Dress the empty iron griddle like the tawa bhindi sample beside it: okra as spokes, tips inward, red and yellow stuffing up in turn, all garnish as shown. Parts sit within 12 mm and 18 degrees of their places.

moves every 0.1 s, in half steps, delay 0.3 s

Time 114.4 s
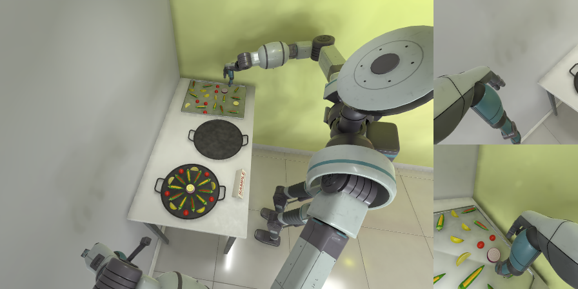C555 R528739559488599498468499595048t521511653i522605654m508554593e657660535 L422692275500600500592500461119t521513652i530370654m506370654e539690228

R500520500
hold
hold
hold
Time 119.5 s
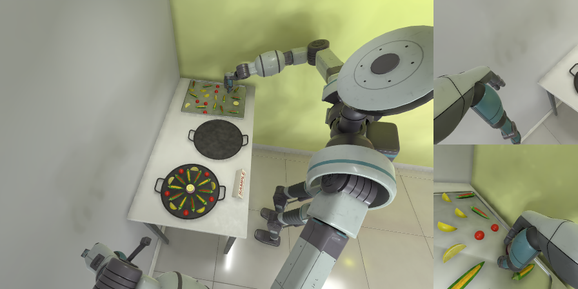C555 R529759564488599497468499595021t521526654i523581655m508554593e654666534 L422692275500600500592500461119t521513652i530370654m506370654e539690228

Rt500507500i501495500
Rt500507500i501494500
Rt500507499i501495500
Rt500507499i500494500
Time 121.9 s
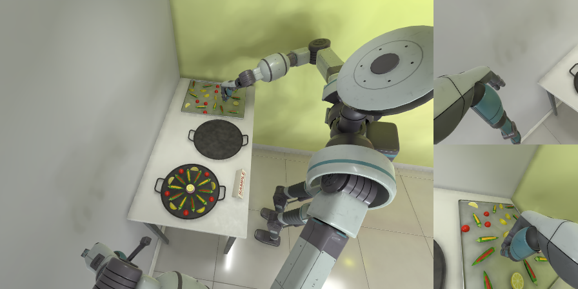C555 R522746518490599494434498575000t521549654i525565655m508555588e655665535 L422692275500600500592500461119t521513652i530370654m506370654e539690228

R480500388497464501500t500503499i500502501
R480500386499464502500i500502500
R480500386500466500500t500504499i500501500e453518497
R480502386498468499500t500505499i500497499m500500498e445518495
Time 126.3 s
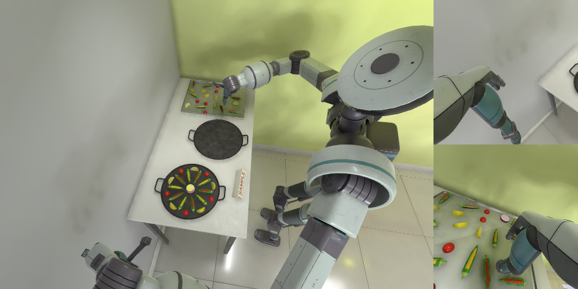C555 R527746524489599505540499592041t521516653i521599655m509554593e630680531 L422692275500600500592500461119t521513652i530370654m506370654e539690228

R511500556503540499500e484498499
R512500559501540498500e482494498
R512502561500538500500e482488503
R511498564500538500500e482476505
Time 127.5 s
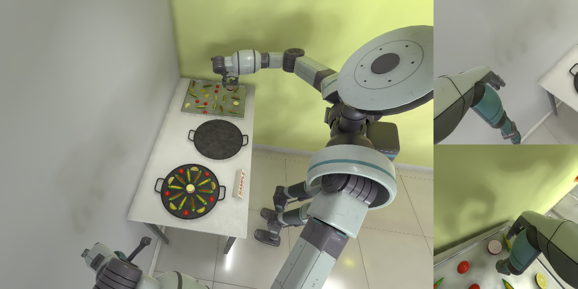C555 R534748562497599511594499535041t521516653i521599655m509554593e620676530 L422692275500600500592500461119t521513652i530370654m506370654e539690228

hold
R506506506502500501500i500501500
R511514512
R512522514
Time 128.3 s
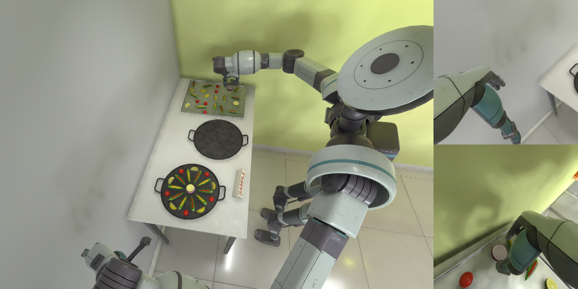C555 R536752567497599512594499533041t521516653i521600655m509554593e620678529 L422692275500600500592500461119t521513652i530370654m506370654e539690228

R500520500
R500514500
R500510500
R500506500
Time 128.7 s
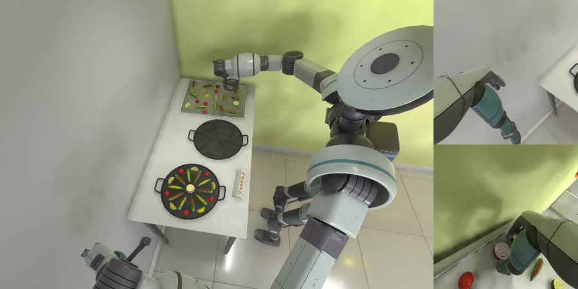C555 R537758567497599512594499533041t521516653i521600655m509554593e620680529 L422692275500600500592500461119t521513652i530370654m506370654e539690228

hold
hold
hold
Rt500501500i500498500
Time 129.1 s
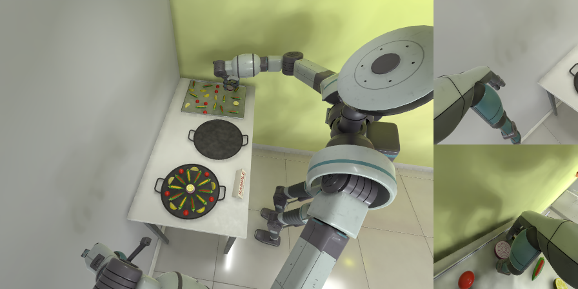C555 R537759567497599512595499533041t522516653i521600655m509554593e620681528 L422692275500600500592500461119t521513652i530370654m506370654e539690228

Rt500505500i500495500
R500504500
Ri500495500
Ri500495500
Rt500504500i501495500
Rt500505500i501495500
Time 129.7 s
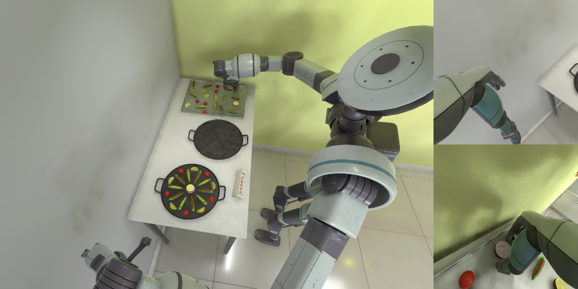C555 R536759567496599512594500533038t522517653i521596655m509554593e620681528 L422692275500600500592500461119t521513652i530370654m506370654e539690228

Ri501495500
Rt500505500i500495500
Rt500505500i500495500
Rt500501500i499500500
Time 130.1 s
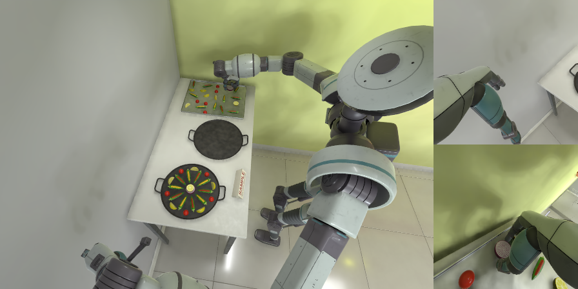C555 R536759567496599512595500533033t522519653i522590655m509554593e620681528 L422692275500600500592500461119t521513652i530370654m506370654e539690228

Rt500504499i500497499m500500499
Rt500507499i501495499m500499496
R501502503
R502498501m500500496
R502486501t500507499i500495499m500500496
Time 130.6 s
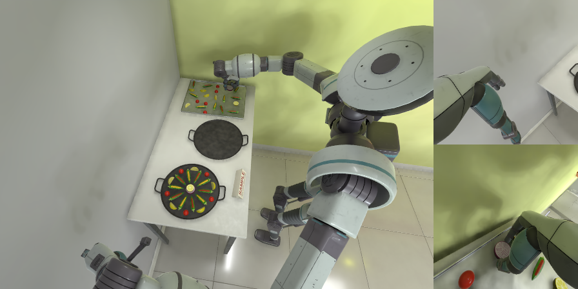C555 R536759567496599512595500533030t522520653i522586654m509554592e620681528 L422692275500600500592500461119t521513652i530370654m506370654e539690228

R499470497t500507499m500500496
R496448486501496498500m500500496e506476508
R493438464501492498500t501506500m500500496e510472509
R486448434500482500500e514480509
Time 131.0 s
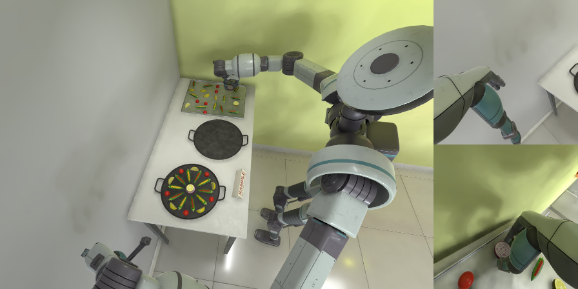C555 R537757567497599512594499533028t521522653i523586655m509554587e620681529 L422692275500600500592500461119t521513652i530370654m506370654e539690228

R479468409500472500500m500501498e513486506
R478490400498464499500e508494502
R478496405498462499500e504498501
R480500412498462499500e504500501
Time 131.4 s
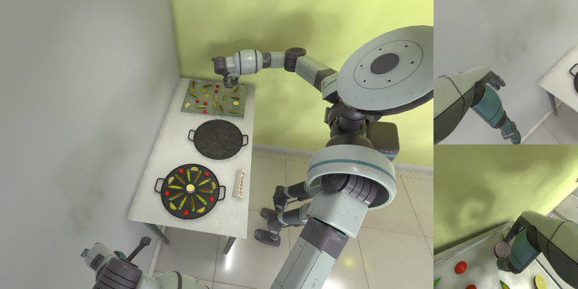C555 R535746558496599512591499541028t522522653i522586655m509554582e622676530 L422692275500600500592500461119t521513652i530370654m506370654e539690228

R483502417498462499500
R482498420498462499500
R484500425500462500500
R484502427500462500500
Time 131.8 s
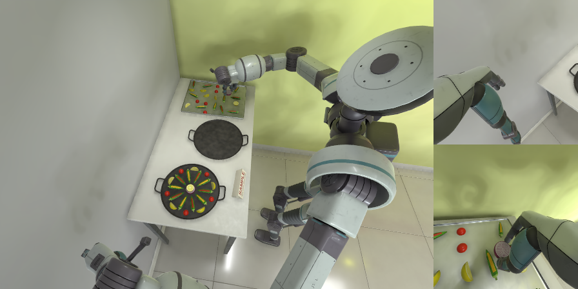C555 R531746538493599511577498564028t522522653i522586655m509555581e623675531 L422692275500600500592500461119t521513652i530370654m506370654e539690228

R485500430498462499500e498496499
R485500430498462499500e496494501
R484500432500462500500e496496501
R485504430498462499500e494502498
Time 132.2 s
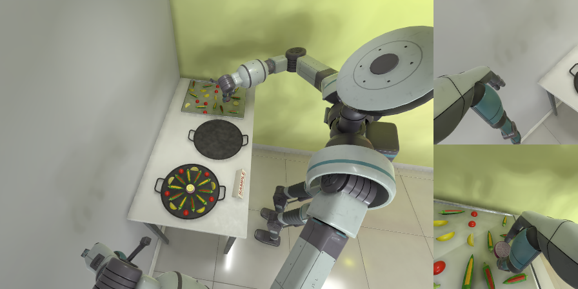C555 R527745523491599509556498583028t522522653i522586655m509555581e623676531 L422692275500600500592500461119t521513652i530370654m506370654e539690228

R484500432497462501500e494500498
R484500432497462501500e494500498
R486502432500462500500e492502499
R484498432500462500500e490500499
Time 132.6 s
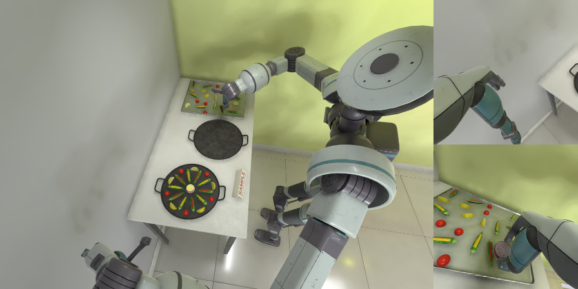C555 R524745508489599506531498595028t522522653i522586655m509555581e622676530 L422692275500600500592500461119t521513652i530370654m506370654e539690228

R485500430500462500500e490502499
R484500427497462501500e487502496
R482500427497462501500e485502495
R482500425500462500500e479504493
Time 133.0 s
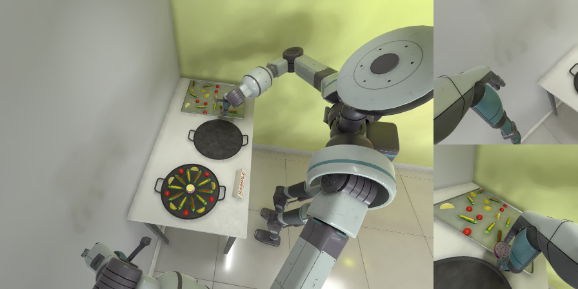C555 R521745493488599502504498600028t522522653i522586655m509555581e619676530 L422692275500600500592500461119t521513652i530370654m506370654e539690228

R482500420500462500500e475506494
R480500413499462502500e469508492
R480502407497462501500e464510488
R478502405498464499500e457512484
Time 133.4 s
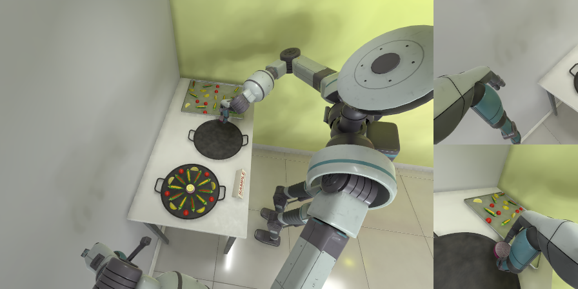C555 R518745478488599499477498597028t522522653i522586655m509555581e616676529 L422692275500600500592500461119t521513652i530370654m506370654e539690228

R479506409500468500500e452514480
R484518425500478500500e458518480
R488526448497486501500e471520484
R493520475e488512492
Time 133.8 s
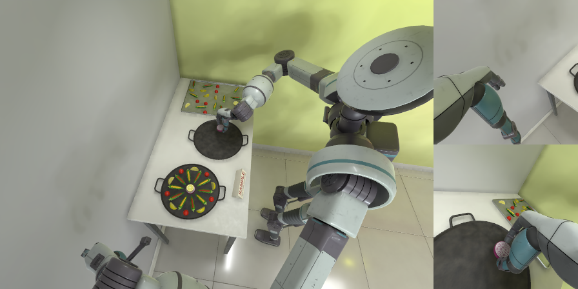C555 R514745458489599496452498588028t522522653i522586655m509555581e607678526 L422692275500600500592500461119t521513652i530370654m506370654e539690228

hold
R499498502500500500500
hold
hold
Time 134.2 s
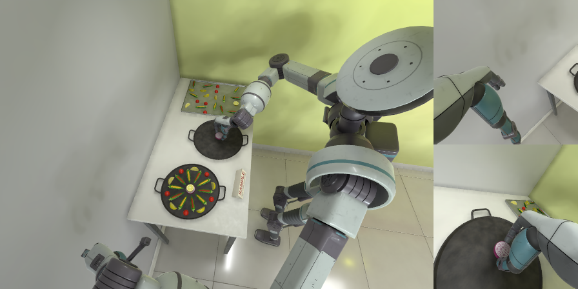C555 R512750449489599494444498583028t522522653i522586655m509555581e600682522 L422692275500600500592500461119t521513652i530370654m506370654e539690228

R499510504
R497522510
R499532510
R498532506t499506499i501494499m500500499
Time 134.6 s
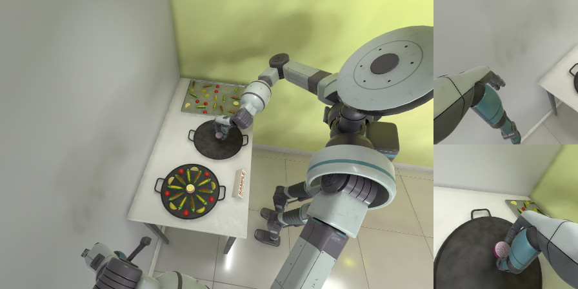C555 R512749449489599495444498583028t522522653i522586655m509555581e600682522 L422692275500600500592500461119t521513652i530370654m506370654e539690228

R499530502
R500524500
R500518500
R500512500
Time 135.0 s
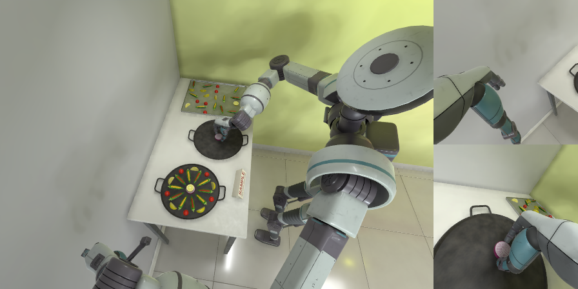C555 R511756451489599494444499583028t521522653i522586655m509555581e602684522 L422692275500600500592500461119t521513652i530370654m506370654e539690228

hold
R500506500
hold
R500506500t502506500
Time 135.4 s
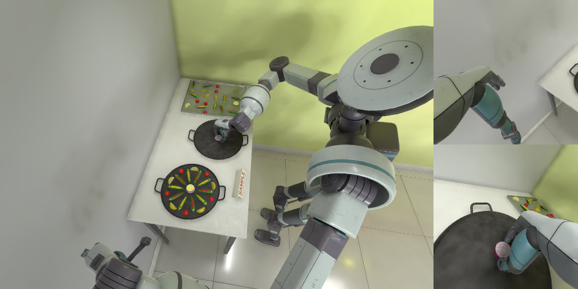C555 R511759451489599494444499583028t520522653i523586655m509555580e602686521 L422692275500600500592500461119t521513652i530370654m506370654e539690228

R500500500500500500500
hold
hold
hold
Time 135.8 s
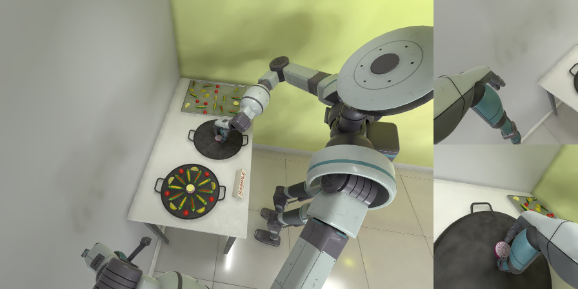C555 R511759450490599494444499583027t520523653i523586655m509555580e602686521 L422692275500600500592500461119t521513652i530370654m506370654e539690228

R500500500500500500500
hold
hold
hold
Ri500495499
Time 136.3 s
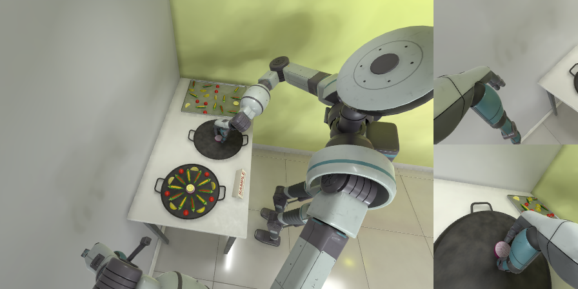C555 R512759450490599493444500583028t521523653i523586655m509555580e602686521 L422692275500600500592500461119t521513652i530370654m506370654e539690228

Rt500503500i500497500
Rt499500500i501500500
Rt500499500i500501500
Rt500499500
Rt500499500
Rt500498500i500501500
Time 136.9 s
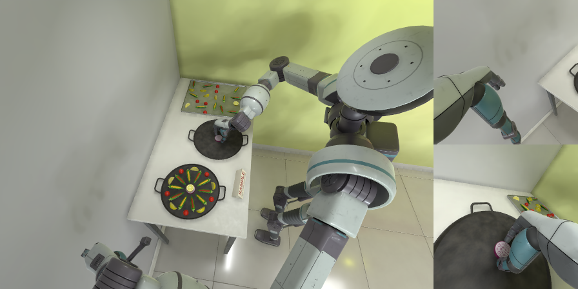C555 R511758450490599494444500583029t521522654i523587655m509555580e602686521 L422692275500600500592500461119t521513652i530370654m506370654e539690228

Rt500495500i499506500m500500501
Ri499508500m500499506
Rt500498500m500500507
Rt501500500i500502500m500500508
R500492500502500501500m500500506
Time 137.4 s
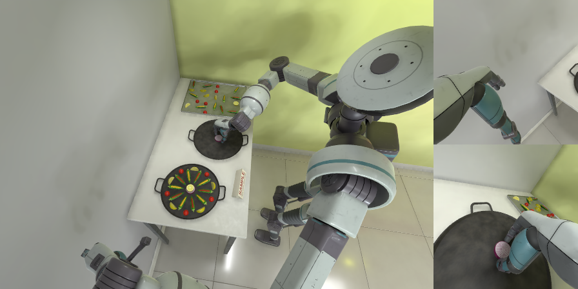C555 R511758450490599494444500583033t521519654i522590655m509555581e602686521 L422692275500600500592500461119t521513652i530370654m506370654e539690228

R500478500501500503500t501501500m500500505
R505458510501502503500t500501500
R512442527500504500500t500502500
R527444553500512500500t500503500e539460528
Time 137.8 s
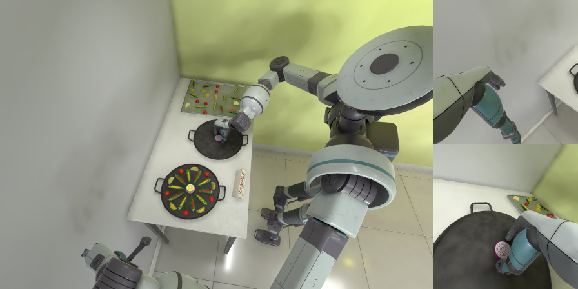C555 R512758451490599494444499583038t521517653i522595655m509554590e602686521 L422692275500600500592500461119t521513652i530370654m506370654e539690228

R542464579500520500500e563462531
R551484596501528498500e576472531
R555494604501532498500e578478525
R555502602501536498500e575480522
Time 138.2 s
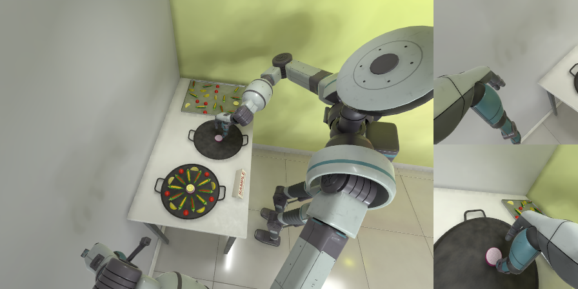C555 R514748456488599495448498585036t522519654i522595655m509554593e607681525 L422692275500600500592500461119t521513652i530370654m506370654e539690228

R549500600500538500500e568480516
R548498598500540500500e563482512
R552502599501540498500e560482511
R551502601501538498500e560480511
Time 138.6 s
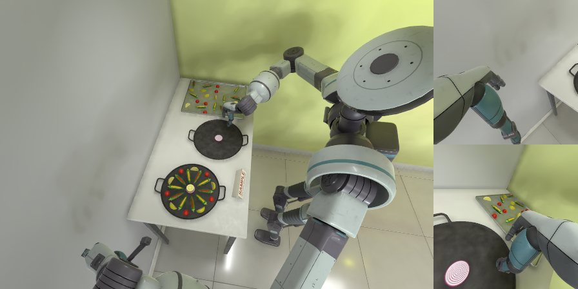C555 R525746477488599497468499595034t522520654i522595655m509554593e623675531 L422692275500600500592500460119t521513652i530370654m506370654e539690228

R551500601501536498500e560478509
R552500599503534499500e559478507
R549500596502528501500e558476504
R541508581500522500500
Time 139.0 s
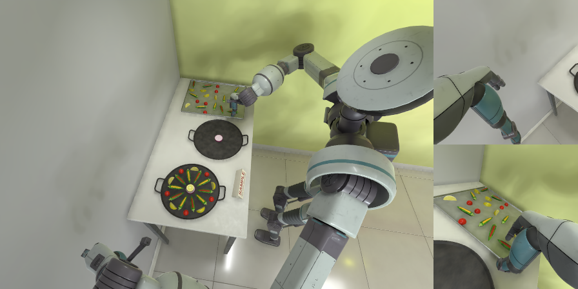C555 R535746498487599500495499600034t522520654i522595655m509554593e636671534 L422692275500600500592500461119t521513652i530370654m506370654e539690228

R531516560501514498500
R518518535503508499500
R506510515
hold
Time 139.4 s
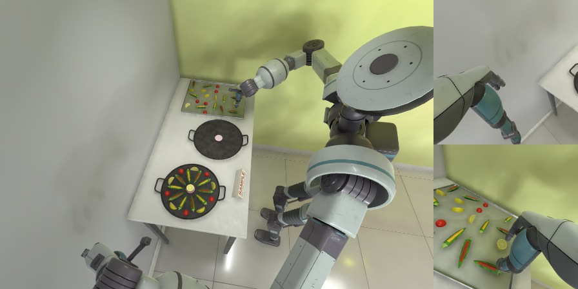C555 R544746518488599503516499599034t522520654i522595655m509554593e648667535 L422692275500600500592500460119t521513652i530370654m506370654e539690228

hold
R500502500i500499500
R496506507t500501500i500498500
R489512513t500505499i500495499m500500498
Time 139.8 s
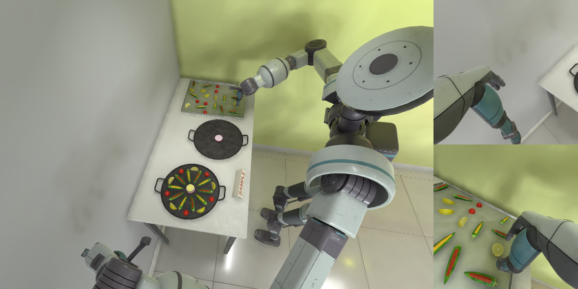C555 R547749522488599504519498598034t522520654i522595655m509554593e651667535 L422692275500600500592500461119t521513652i530370654m506370654e539690228

R487520515t500501500i500499500m500500501
R487528513t500501500m500500501
R493530508
R499530504
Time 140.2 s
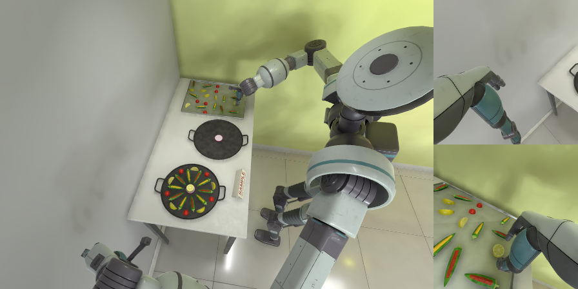C555 R546750524488599504519498598032t522522653i522593655m509554592e650667535 L422692275500600500592500461119t521513652i530370654m506370654e539690228

R502526501
R503522499
R498514499
R498510499
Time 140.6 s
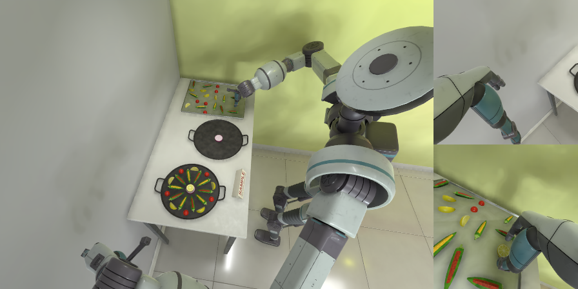C555 R544756525488599504519498598031t522522653i522593655m509554593e648669534 L422692275500600500592500461119t521513652i530370654m506370654e539690228

hold
hold
hold
hold
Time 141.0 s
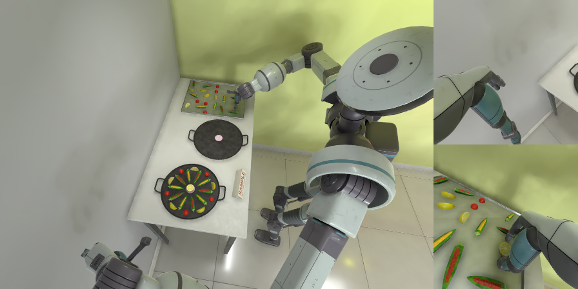C555 R544759525488599504519498598031t521523653i522593655m509554593e648671534 L422692275500600500592500461119t521513652i530370654m506370654e539690228

Rt500503500i500496500
R500504500t500504500i500494500
Rt500504500
Rt500505500i501494500
Ri501494500
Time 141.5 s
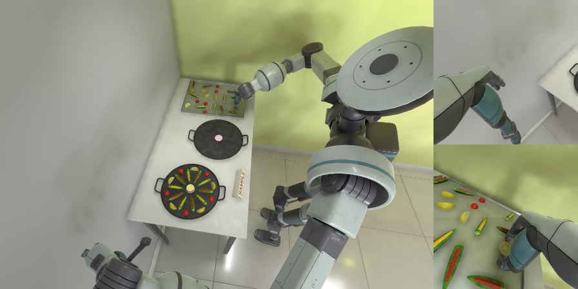C555 R544759525488599503519499598029t521523653i522591655m509554593e648671534 L422692275500600500592500461119t521513652i530370654m506370654e539690228

Rt500505500i501494500
Rt500505500i500494500
Rt500506500i500494500
Rt500503499i500497499m500500499
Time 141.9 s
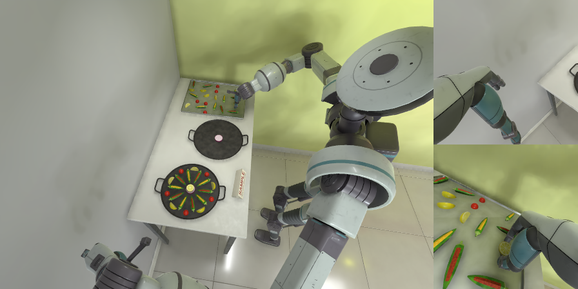C555 R544759525488599503519499598023t521526653i523584655m509554593e648671534 L422692275500600500592500461119t521513652i530370654m506370654e539690228

Rt501507498i501495498m500500497
R499502502i501495498m500499496
Rt501508499i501494499m500500496
R500492500t500507499m500500496
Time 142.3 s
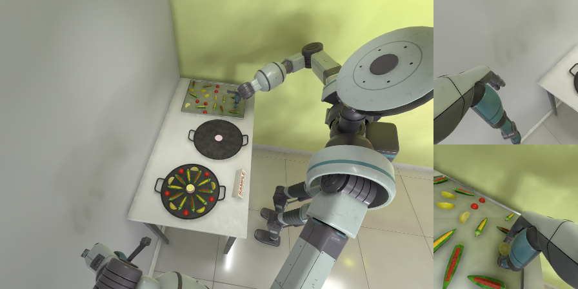C555 R544759525488599504519499598021t521526653i523581655m509554593e648671534 L422692275500600500592500461119t521513652i530370654m506370654e539690228

R500480500m500500496
R497462495500498500500m500500496e501482503
R493446483i500495499m500500496e499478504
R483442461500496500500t500504500i500496499m500501497
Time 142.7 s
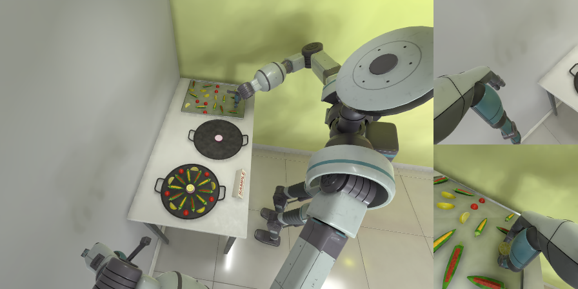C555 R544758525488599504519498598019t521528653i523581655m509554587e648671534 L422692275500600500592500461119t521513652i530370654m506370654e539690228

R472456432500490500500m500501500
R461476412501486498500m500500501
R458490404501482498500m500500502e436520496
R456498404500480500500t501506499e433520493
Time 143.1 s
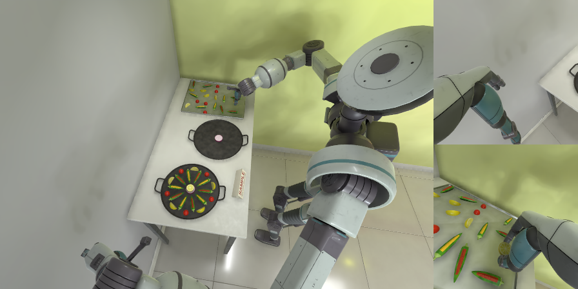C555 R542747520488599504517499599020t521528653i523581655m509555583e647667535 L422692275500600500592500461119t521513652i530370654m506370654e539690228

R456500404498478499500t501505499e434522491
R459502400498476499500e431526486
R458502402500476500500e430526483
R456500402500476500500e428524483
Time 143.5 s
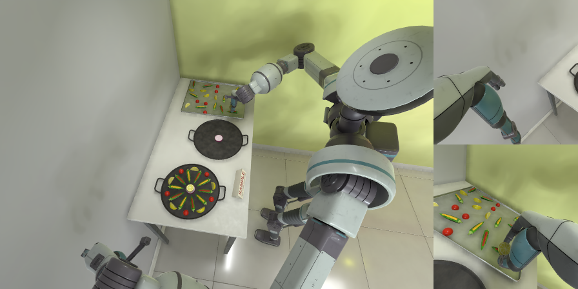C555 R533745500488599503504498600020t521528653i523581655m509555584e635671533 L422692275500600500592500461119t521513652i530370654m506370654e539690228

R456502402498476499500e425524478
R456502402498478499500e424524475
R456498404499480502500e423522471
R459500407499482502500e422522468
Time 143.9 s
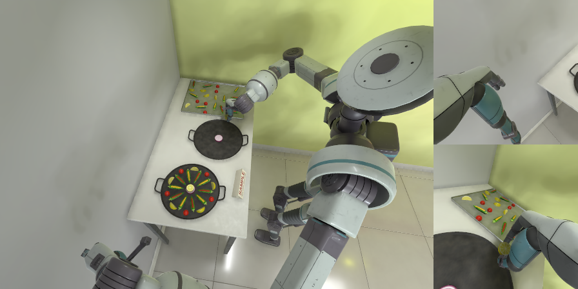C555 R525745479488599500486498599020t522528653i523581655m509555585e620677530 L422692275500600500592500461119t521513652i530370654m506370654e539690228

R462506410500484500500e425522465
R468514424498488499500e437524467
R476522446498492499500e456522473
R487524468
